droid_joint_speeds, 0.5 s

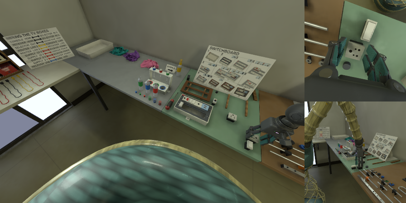R joints 163 45 -13 131 -70 -40 48, 493 -456 47, 0 -1 -100, 25 97 -1, 56. Torso joints 580. Base. Camera 123 23 603, 60 20 -77, 31 -95 0

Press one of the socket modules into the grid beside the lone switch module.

[0.00, 0.00, 0.00, 0.00, 0.01, 0.00, 0.00, 0.86, -0.003, 0.000, 0.000, 0.000]
